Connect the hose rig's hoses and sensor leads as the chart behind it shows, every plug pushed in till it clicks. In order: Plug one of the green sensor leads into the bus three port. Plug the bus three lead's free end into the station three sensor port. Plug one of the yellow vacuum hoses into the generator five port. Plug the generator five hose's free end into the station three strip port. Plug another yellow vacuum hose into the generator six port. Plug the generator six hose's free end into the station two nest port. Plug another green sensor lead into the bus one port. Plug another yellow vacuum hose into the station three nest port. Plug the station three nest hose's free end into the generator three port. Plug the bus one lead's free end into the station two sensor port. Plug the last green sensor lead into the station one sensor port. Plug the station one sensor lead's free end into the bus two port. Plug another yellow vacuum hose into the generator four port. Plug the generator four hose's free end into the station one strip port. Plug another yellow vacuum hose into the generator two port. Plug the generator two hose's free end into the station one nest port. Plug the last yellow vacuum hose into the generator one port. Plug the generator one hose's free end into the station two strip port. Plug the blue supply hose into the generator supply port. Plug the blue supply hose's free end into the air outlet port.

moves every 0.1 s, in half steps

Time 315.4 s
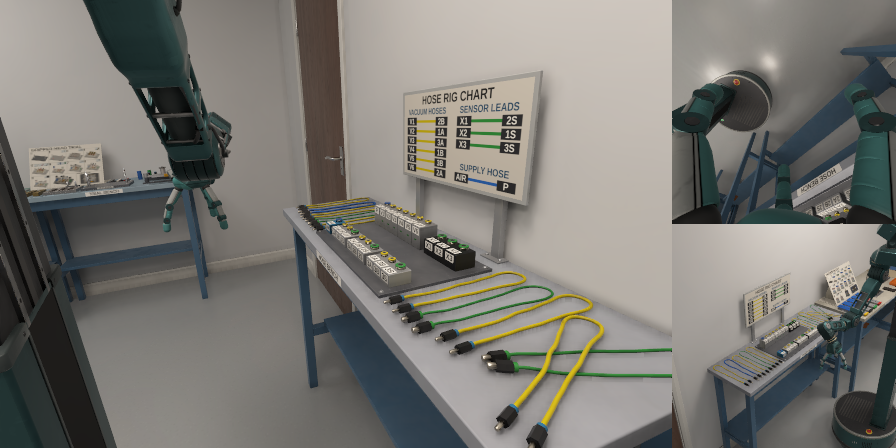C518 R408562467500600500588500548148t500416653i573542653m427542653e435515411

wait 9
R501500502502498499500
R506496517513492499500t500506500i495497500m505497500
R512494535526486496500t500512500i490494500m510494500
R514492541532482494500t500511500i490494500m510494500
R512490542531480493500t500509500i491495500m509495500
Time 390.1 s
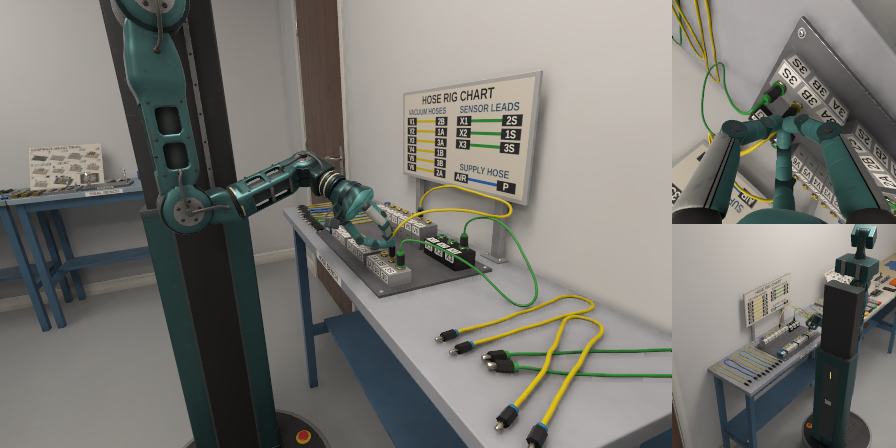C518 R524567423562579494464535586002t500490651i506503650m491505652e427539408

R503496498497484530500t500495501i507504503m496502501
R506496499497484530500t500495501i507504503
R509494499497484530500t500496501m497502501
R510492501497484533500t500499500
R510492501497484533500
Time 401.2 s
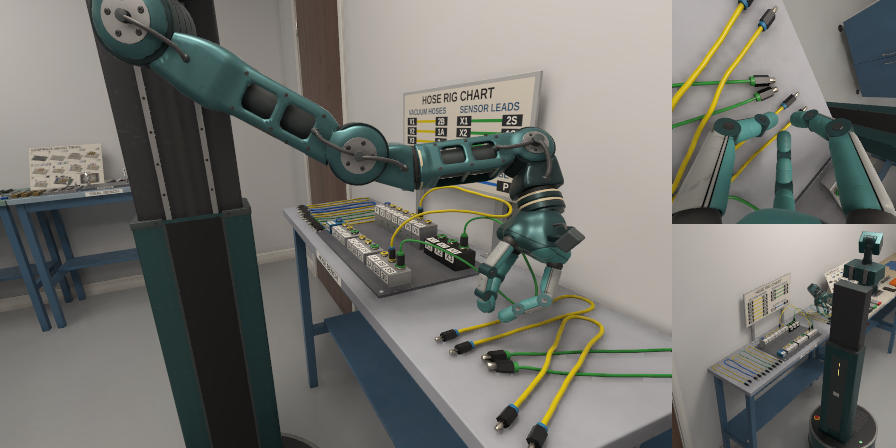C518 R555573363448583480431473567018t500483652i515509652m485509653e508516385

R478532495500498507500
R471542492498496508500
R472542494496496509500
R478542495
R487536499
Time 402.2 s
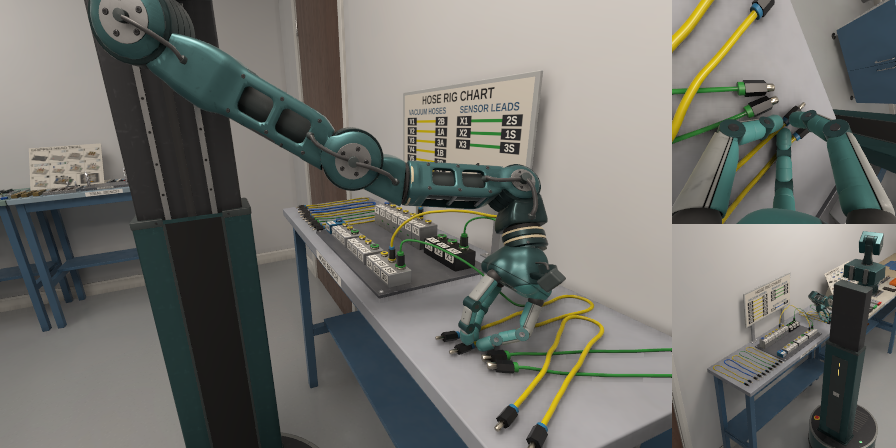C518 R549585361443579477431470566009t500490651i514508653m490506651e506518385

Rt500497502i498499499m499501501
Rt500502499i491495495m506497497
Rt500503499i491495495
R496514500
R496504500
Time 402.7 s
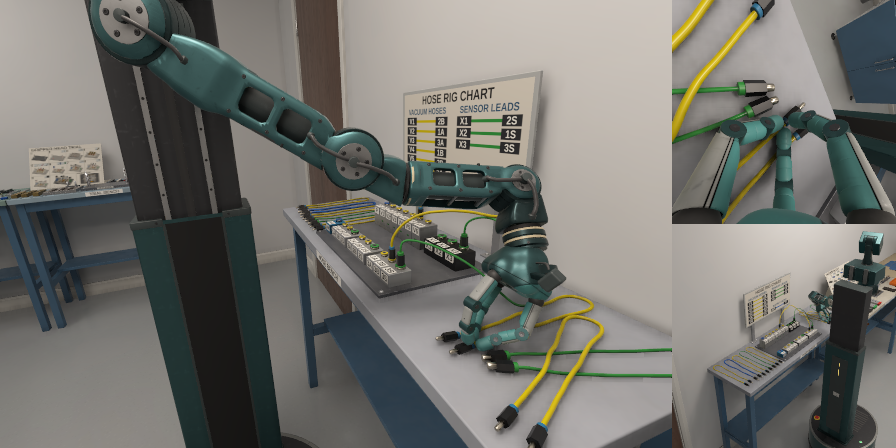C518 R549585361443579477431470566007t500490651i513507652m490506651e506518385

R496496500
R496486500501500502500
R496474500
R498466501
R500460500
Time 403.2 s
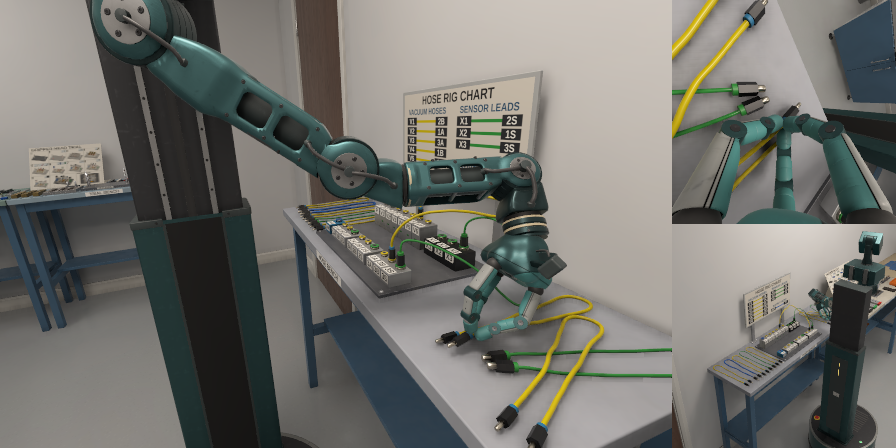C518 R548579361443579478432469566003t500490651i506504649m490506652e504521385

R500454500
R500464500
R500482500
hold
hold
hold
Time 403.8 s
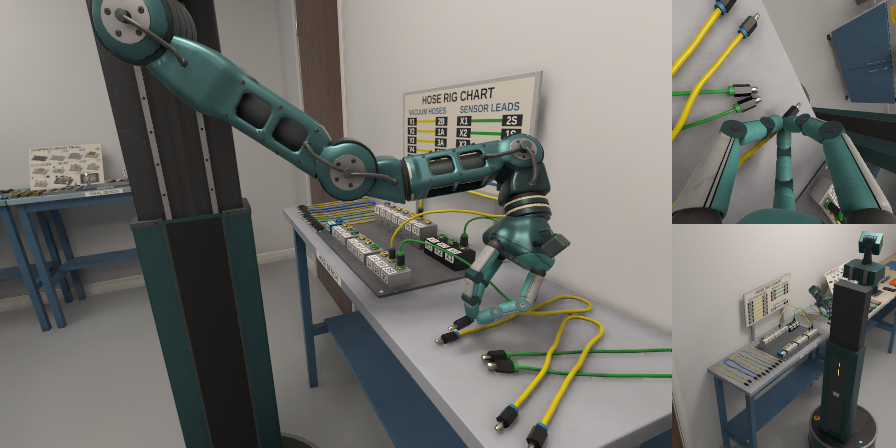C518 R548573361443579478432469566003t500490651i506504649m490506652e503521385

R519476516
R538450535
R547436546502498499500
R547436549504496495500
R545436545508494490500
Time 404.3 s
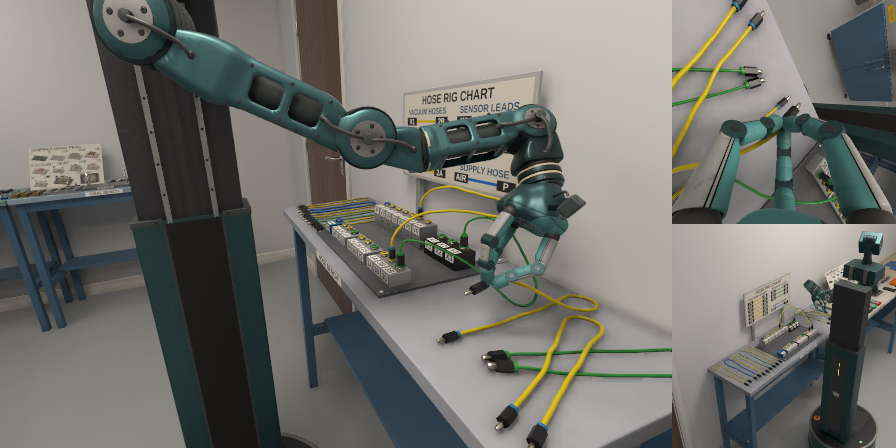C518 R558561370444580478430469565003t500490651i506504649m490506652e512509390

R543438542515492486500
R543436542519488481500
R545432545522486479500
R544434548524484478500
R541438550523484476500
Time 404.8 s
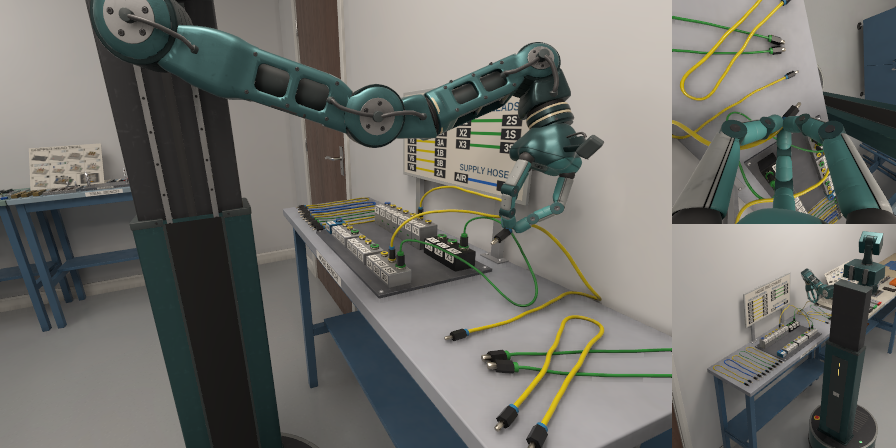C518 R570544382460591487419472551003t500490651i506504649m490506652e514502392

R529446555523484476500
R516456560526484477500
R502470567526484477500
R491480572526484477500
R480490574524484478500
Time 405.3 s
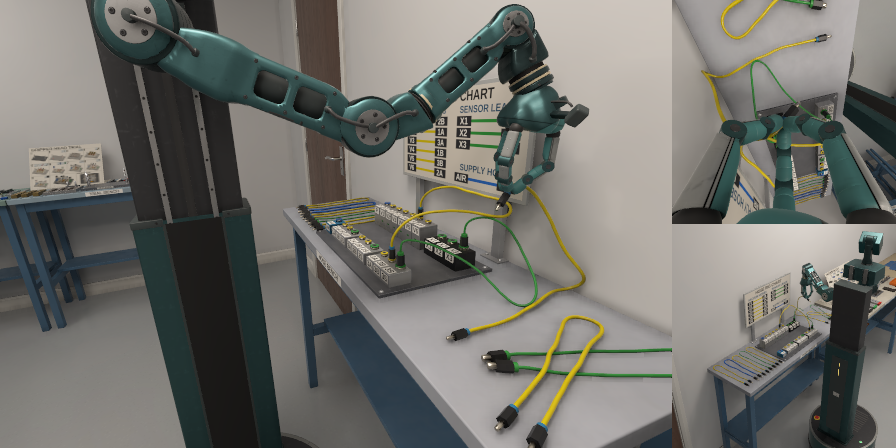C518 R574534399483598504407482532003t500490651i506504649m490506652e511508395

R473496571523484476500
R471500570526484477500
R471500570526484477500
R471500570526484477500
R471502570524484478500
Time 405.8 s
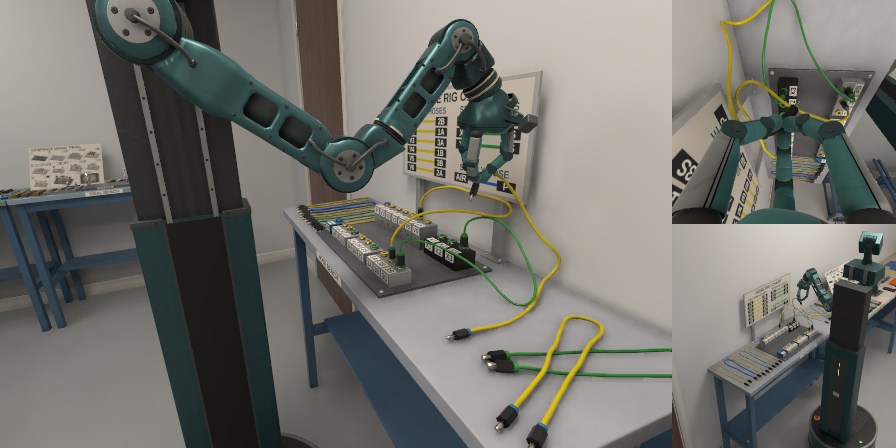C518 R567533419503597525401499516003t500490651i506504649m490506652e501522398

R470502573524484478500
R469502576526484477500
R469502578526484477500
R468502581524484478500
R466508582524484478500
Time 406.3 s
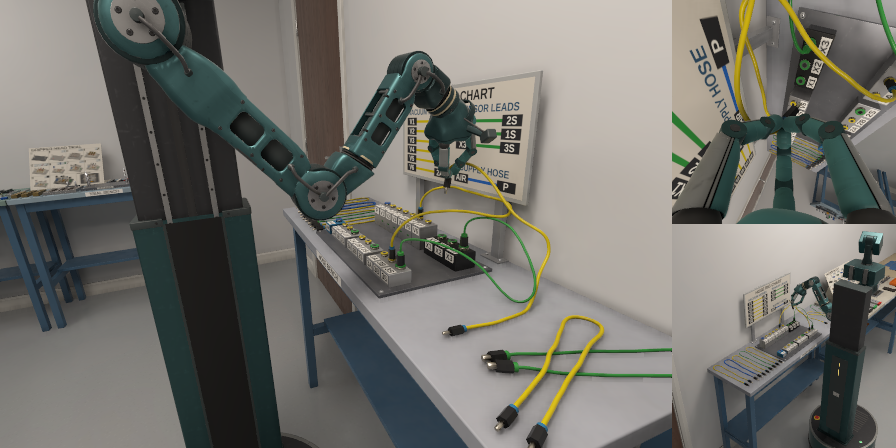C518 R560533440517587546402518503003t500490652i506504649m490506652e489534401

R468518581524486478500
R474540564521488480500
R483558544517490485500
R493568526511492491500
R502568518506496494500
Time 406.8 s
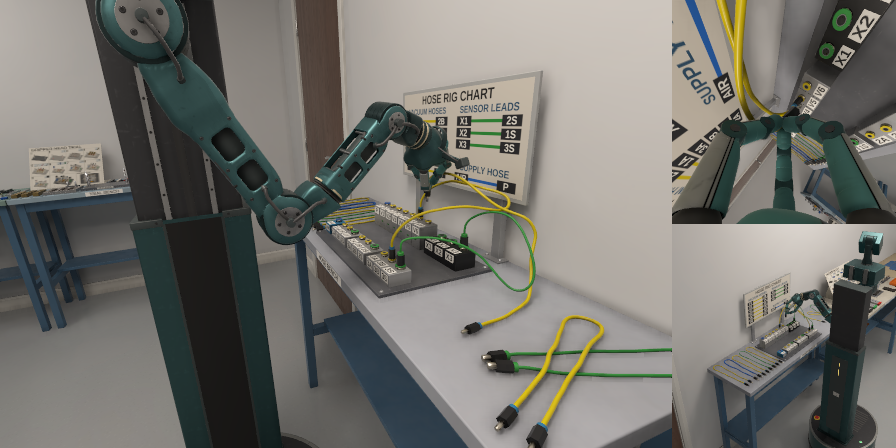C518 R554544456524575562406533496003t500490652i506504649m490506652e473544399

R508554521
R510536527
R508516521
hold
hold
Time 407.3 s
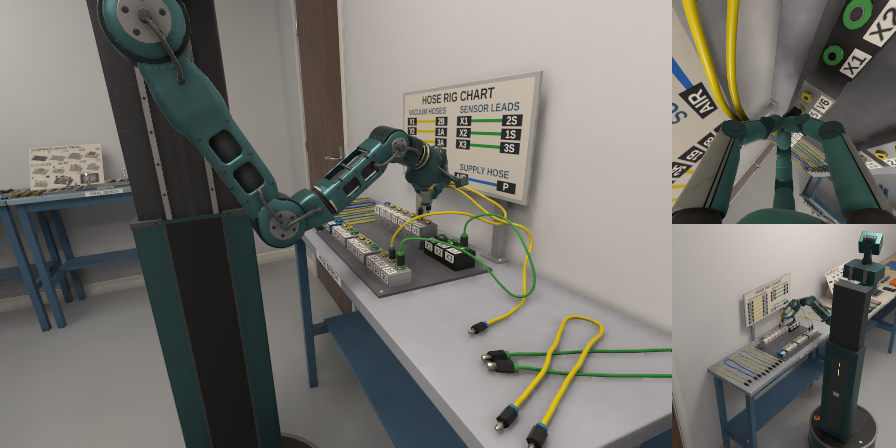C518 R556553461524574562406534496003t500490652i506504649m490506652e471545400

hold
hold
hold
R497508502500504496500
R494516501499508491500
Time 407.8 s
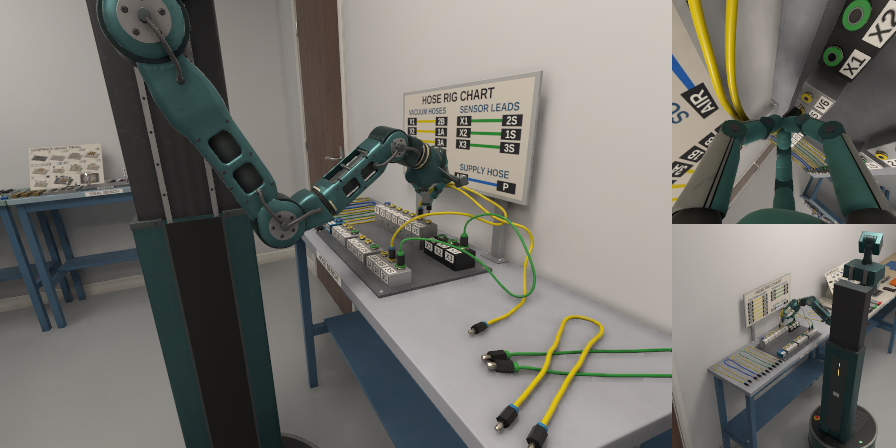C518 R556553461526574562406535497003t500490652i506504649m490506652e470545400

R493516500500506493500
R497510499
R500508500
R500510500
R500510500
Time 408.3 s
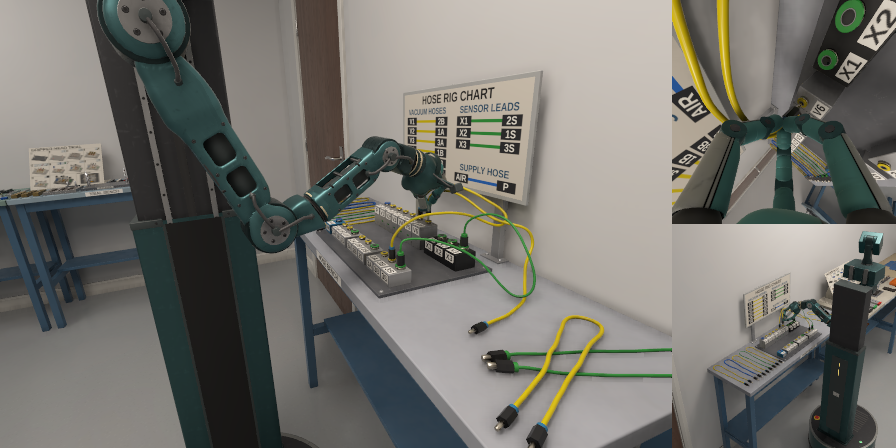C518 R555556461530573561408538500003t500490652i506504649m490506652e467547399

R500508500
R499510498
R499514498
R499518498
R500520500
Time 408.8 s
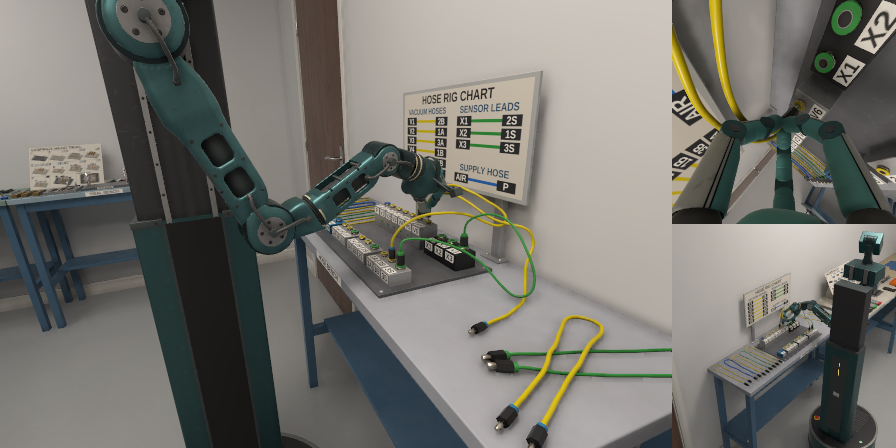C518 R555558461531572562408539500002t500490651i506503649m490506651e466547399

R502522499
R500522500
hold
hold
R500514500
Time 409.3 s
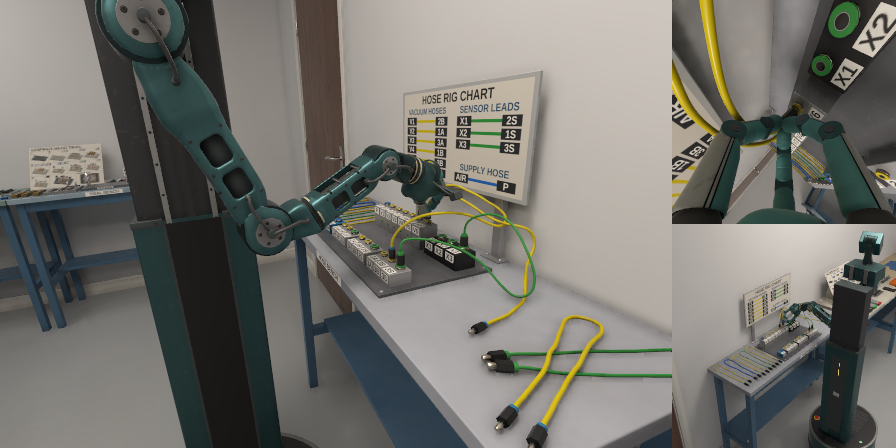C518 R555560461531572562408539500002t500490651i506503649m491505651e465548398

R500514500497500502500
hold
R500506500
R500498500495500503500
R502496503485500507500t500501499i501501501m503498499
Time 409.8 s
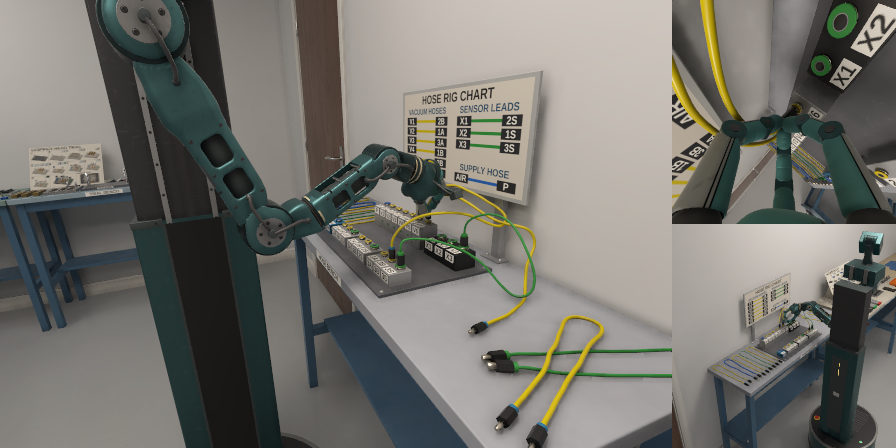C518 R555560460530573561408538500002t500490651i506503649m491505651e466547399

R502496503476500510500t500498500i505503502m499500500
R503494505471498514500t500496501i507504503m497502501
R501494506469498515500t500496501m496502501
R503492508469498515500t500496501
R504492510469500515500
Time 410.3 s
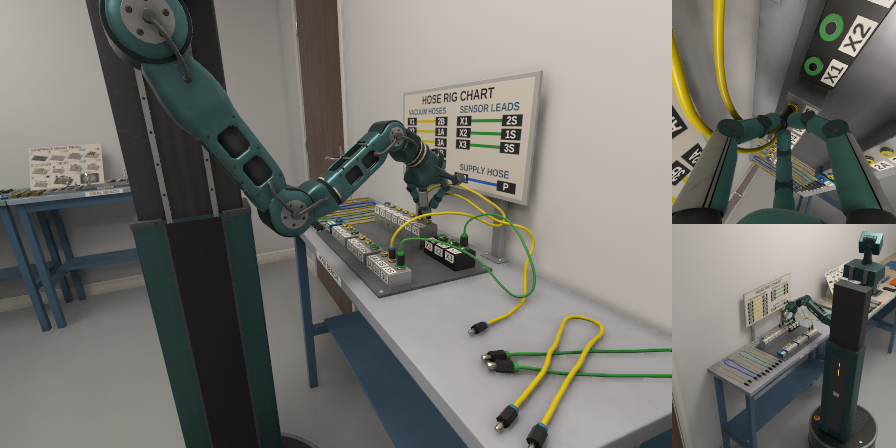C518 R556559461520589541404526491013t500485652i512507652m487507652e475541407

R505492508469500515500
R504492510471498514500
R504492510471498514500
R504492510471498514500t500502500i499499500m502499500
R503494508471500514500t500503499i497498499m504497498
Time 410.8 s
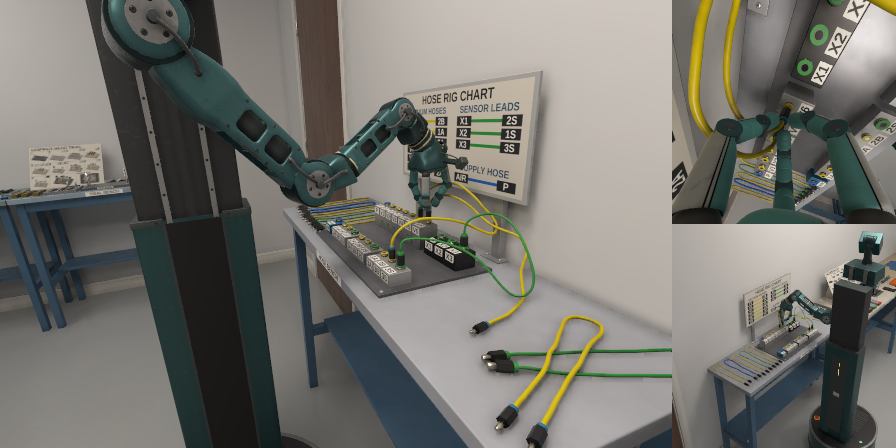C518 R556557463507599515402509485013t500485653i513507652m487508652e485530418

R501496506472500512500t500515493i483490490m518490489
R502498503482500509500t500503500i498499500m503499500
Rt500511494i489494493m513493492
R499500498t500523485i478487482m527484478
R499504498t500529480i472484474m533481470
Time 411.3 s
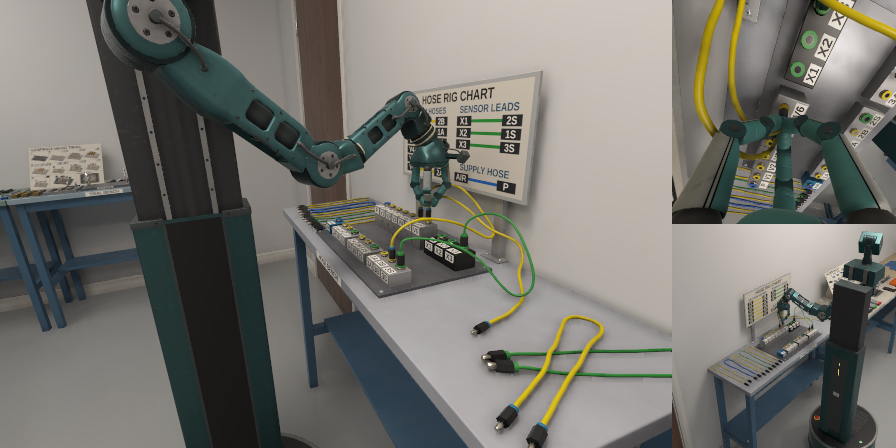C518 R556557463500600501401501484000t500489651i503502648m492505650e489524423

R500506500t500526483i476486479m529483475
R499508498t500524485i478487481m528484477
R499514498t500522486i479488483m526485479
R499522498i480488484m526485480
R499526498t500521487i481489484m525486481
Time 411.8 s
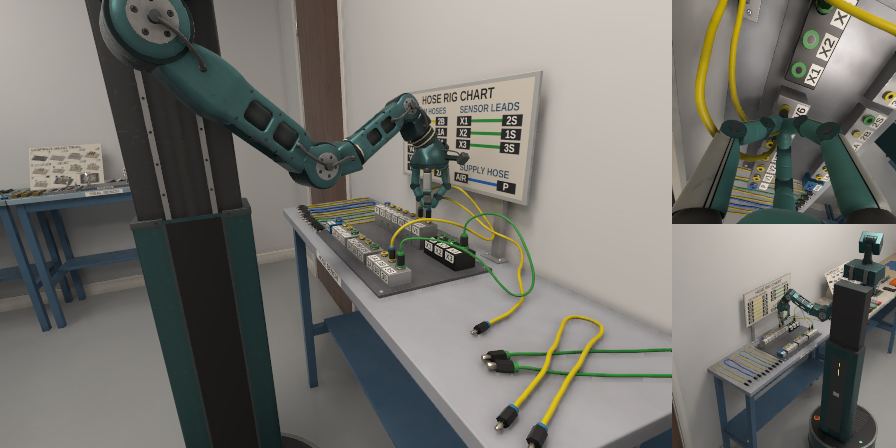C518 R557558463502600502401502484000t500490651i503502648m492504650e488524423

R496530498i481489485
R495534496t500519488i482490486m523487482
R497536495
R496534493t500519489i483490487m523487483
Rt500515492i487493491m518489488
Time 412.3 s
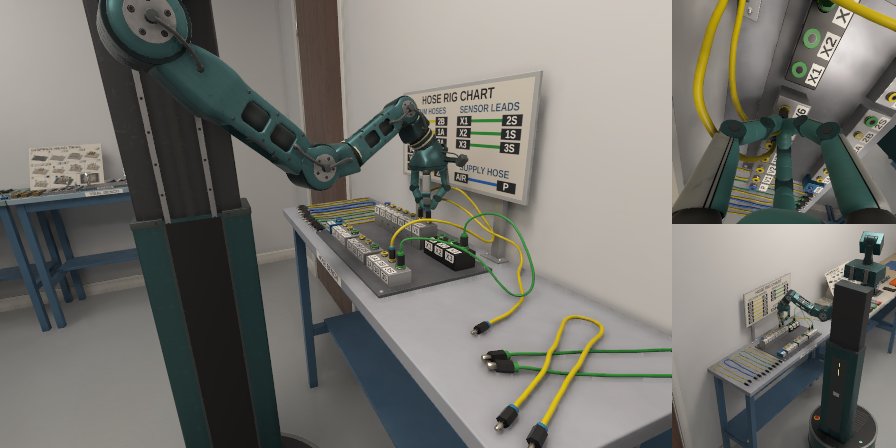C518 R556559463503600503401503484000t500490651i503502647m492504650e488525422

R500526496t500512494i491495494m514492491
Ri490494494m515491491
Rt500514493i489494493m516491490
R498526497i488493492m517490489
R498524497t500515492i487493491m518490488
R500512500t500516491i486492490m519489487
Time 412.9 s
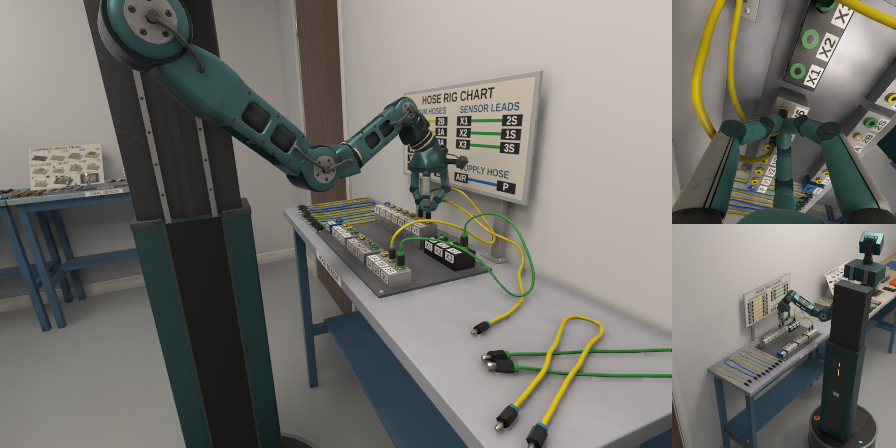C518 R556560463502600502401502484000t500490651i503502648m492505650e488525422

R502498503
R502496503t500511494i492495495m513492492
R501496502t500501498i503502501m502499498
R497488495t500494501i511506504m494503502
R494476487t500493501i512507505m493504502
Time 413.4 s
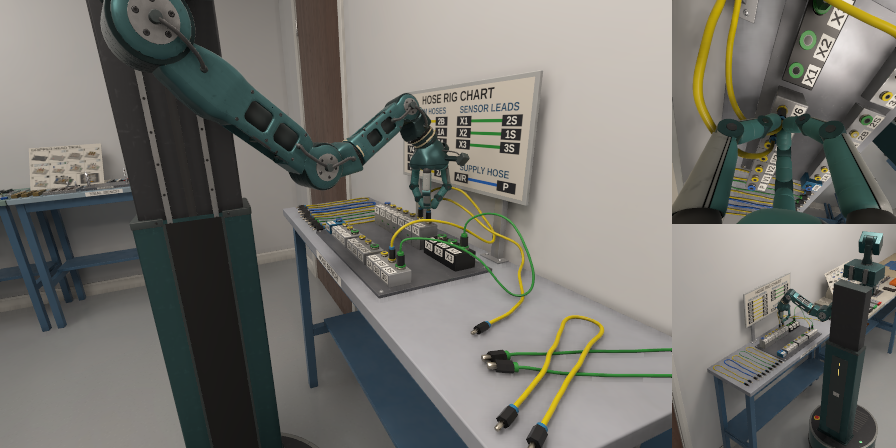C518 R556558462501600501401501484008t500485652i509505650m489506651e488524423

R493458481505500497500t500494501i510506504m493504502
R490448476510500496500i504502502m497502501
R489438471514500496500
R490428469517500494500t500501500
R488422470517500494500
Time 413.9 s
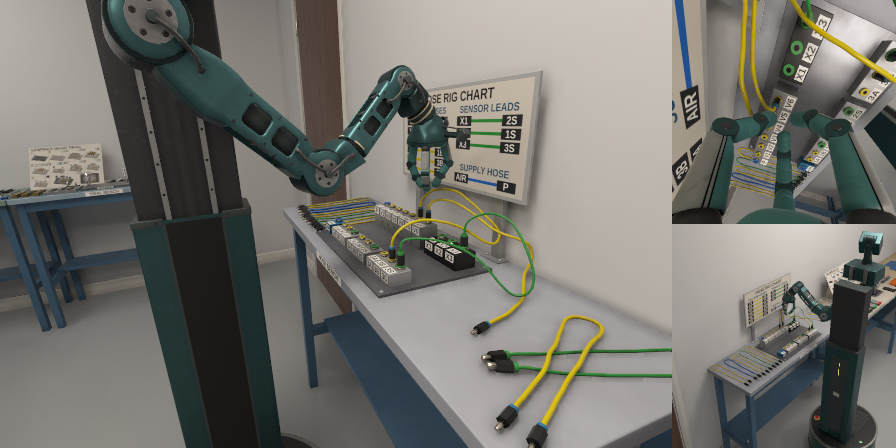C518 R553541455506599513401508485019t500482652i515509653m485509653e489527418

R489428471516498495500
R494454483511498498500t500501500
R499484494
hold
hold
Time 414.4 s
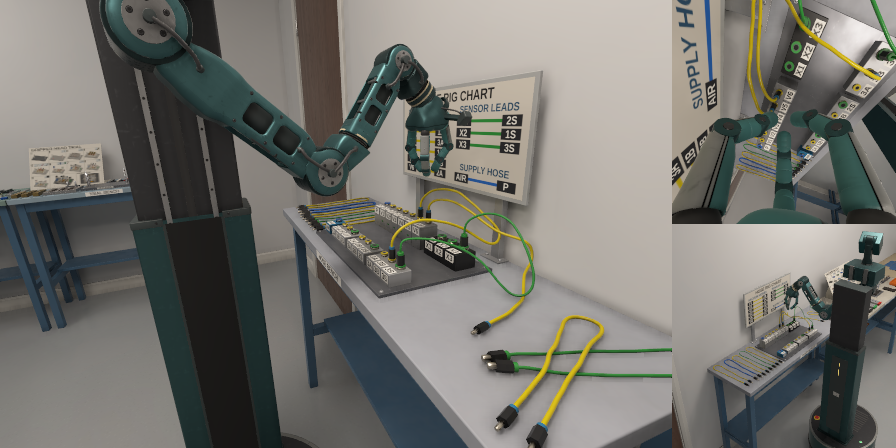C518 R552533453507598519402510485018t500483652i515509653m485509653e491526416

hold
hold
R504500472497508499500
R510500440493514500500
R515500418489520502500
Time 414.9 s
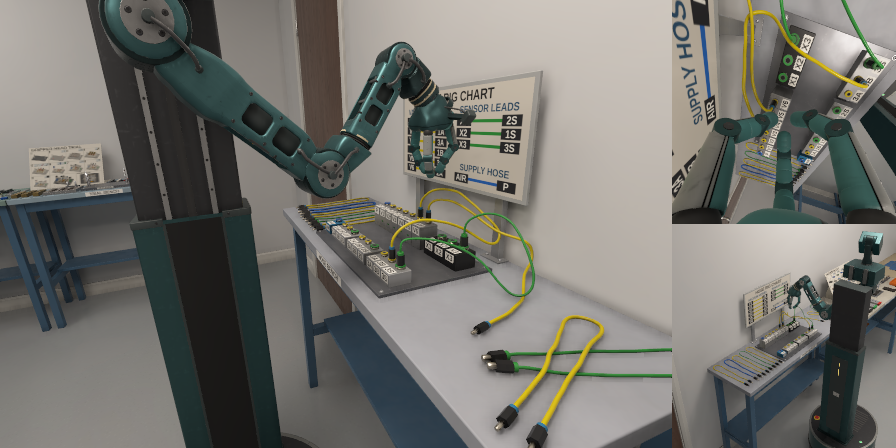C518 R553533447508598517401510489018t500483652i515509653m485509653e491527414

R517500409487522506500
R518504404482526509500
R520508403480526513500
R519516406479526515500
R518524408477524517500
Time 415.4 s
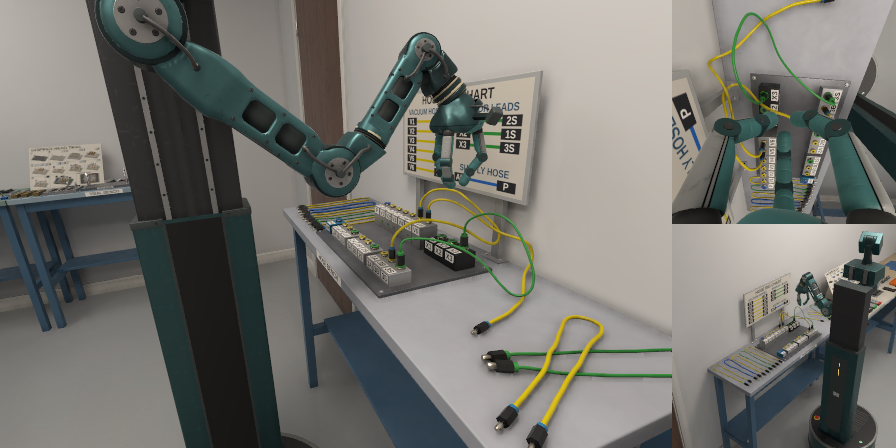C518 R558536419499600498401500513018t500483652i515509653m485509653e496525407

R517532414478522518500
R516538417478520521500
R517546421476518522500
R517552426476516522500
R517560428477512524500
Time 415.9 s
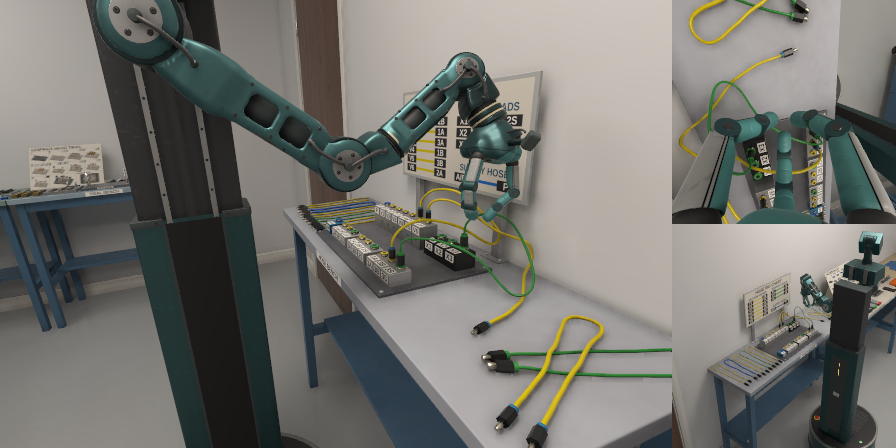C518 R562548397477595480407484532018t500483652i515509653m485509653e501521401

R515562429477510524500
R514564435478506521500
R512564440481504519500
R509562450485502517500
R509558461487500510500
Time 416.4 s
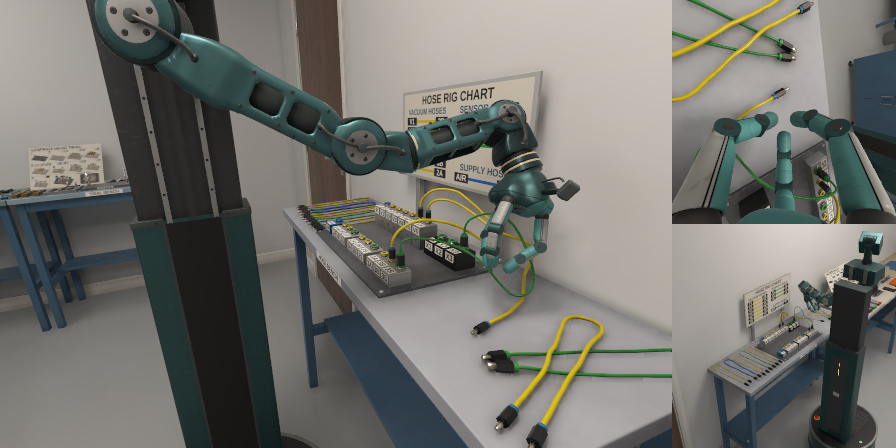C518 R564563381459585466412473540018t500483652i515509653m485509653e508514397

R506554475493498504500
R501550487
R500532496
hold
hold
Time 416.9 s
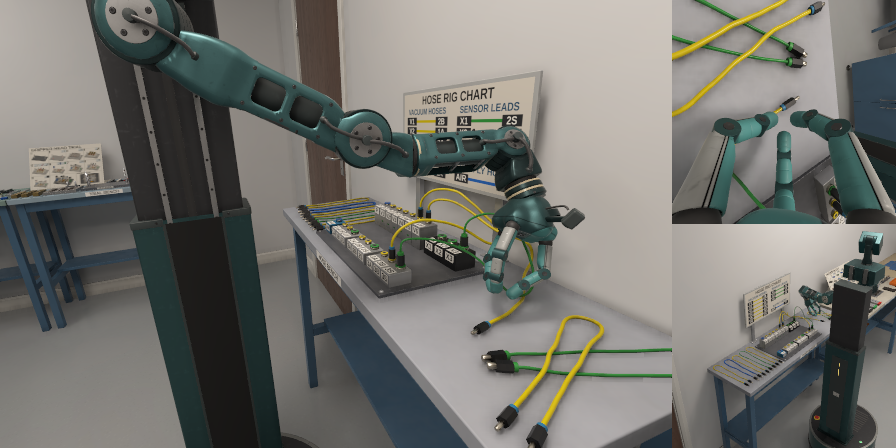C518 R565573377457583464413472540018t500483652i515509653m485509653e510511396

hold
R492516495
R483532487
R477542482502502499500
R478542483
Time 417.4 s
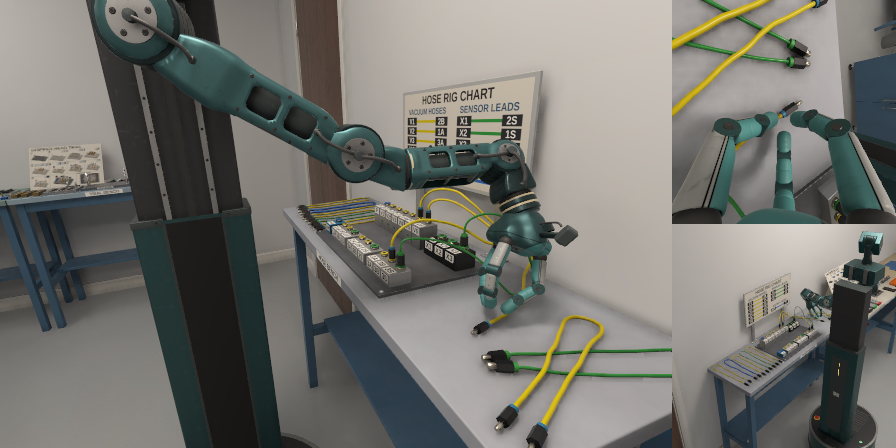C518 R562579375458583464413473540018t500483652i515509653m485509653e506516394

R481540488
R489536493
R495530496
R497522499
R496522500t500502502i495497500m502499501
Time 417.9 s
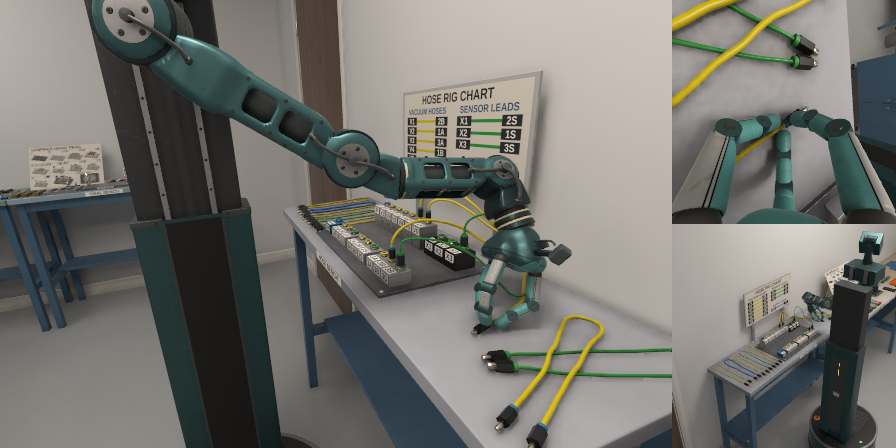C518 R560585373458584464412474540014t500487651i515509653m487507651e505518393

Rt500501502
Rt500501502i499499500m502499502
Rt500501501i499499499m503498501
Rt500502499i492495496m503498498
Rt500504498i488493495m505497497
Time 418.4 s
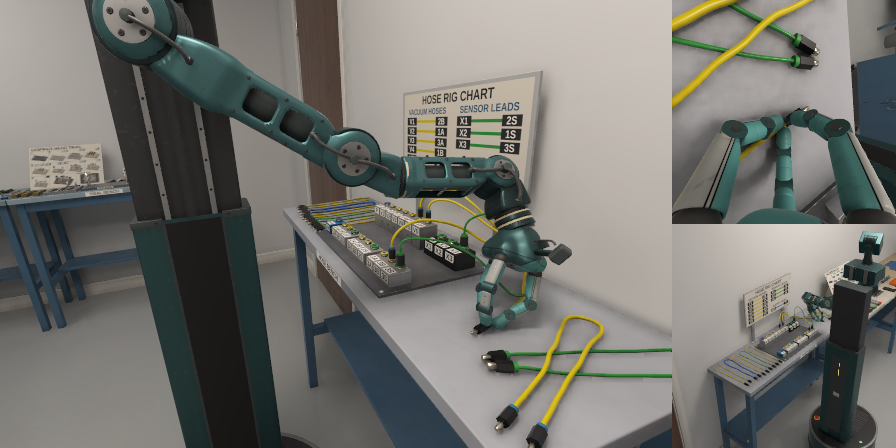C518 R560585374458583464412474540010t500490651i516509653m490506652e505518393

R493516500
R494506499
R496496500
R496486500
R497476499
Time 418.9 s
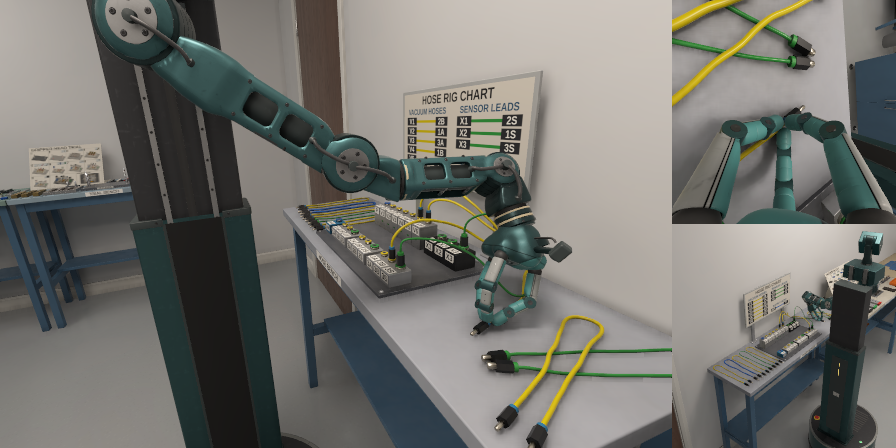C518 R560583374457583464413473540003t500490651i507504650m490506652e504520393

R497468499
R498460501
R500454500
R500462500
R500482500
